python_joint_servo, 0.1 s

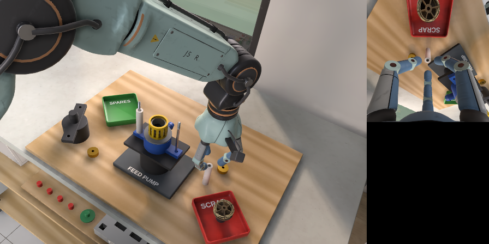R joints 33 30 84 7 57 -139, 454 -301 107, 1 0 -100, -22 98 0, 31, tips 0 -23 146, 21 12 146, -21 12 146. Torso joints 166. Camera -19 -392 689, 67 24 -71, 41 -91 9
arm.servo_j([0.578, 0.522, 1.470, 0.130, 0.986, -2.429])
arm.gripper.move(0.031)
arm.move_thumb(0.000, -0.023, 0.146)
arm.move_index(0.021, 0.012, 0.146)
arm.move_middle(-0.021, 0.012, 0.146)
torso.move(0.166)

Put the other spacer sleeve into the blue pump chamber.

arm.servo_j([0.576, 0.538, 1.478, 0.132, 0.962, -2.431])
arm.gripper.move(0.032)
arm.move_middle(-0.021, 0.013, 0.146)
